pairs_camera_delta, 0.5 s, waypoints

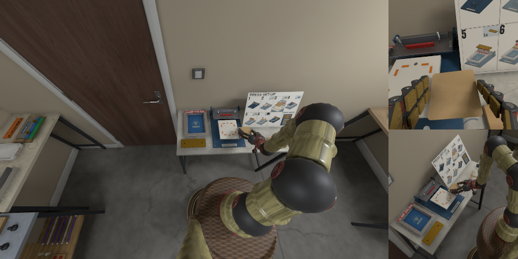R 397 14 1068, -10 -35 93, 99 0 11, 92. Base. Camera 1895, 0 -49 -87

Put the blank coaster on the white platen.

position x=-102 y=-36 z=+7 rotation rx=-0.1 ry=+0.6 rz=+1.0 grip=-6 | base forward=+0 left=+0 turn_left=+0.0
